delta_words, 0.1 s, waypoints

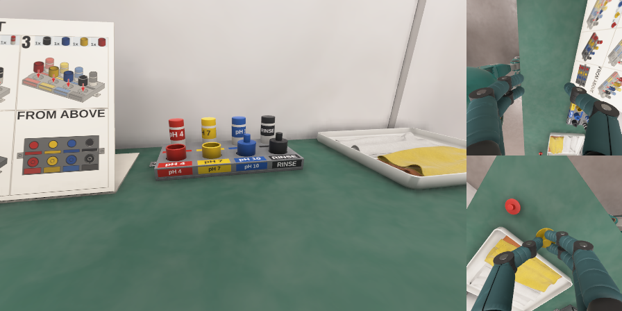R 530 67 278, 1 100 -1, -54 -1 -84, 2, tips 0 -10 146, 12 9 147, -12 11 147. L -299 -154 117, -1 100 0, -20 0 98, 64, tips 0 41 145, 12 -40 147, -12 -40 147. Base. Head -12 20. Camera 998, 0 34 94, 100 0 0

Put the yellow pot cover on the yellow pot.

R left 48 down 1 away 13 tipaway 0 close 2t500506497i500495498m500495498 L right 0 tipaway 0 open 1t500500500i500500500m500500500 B500500500 E501500
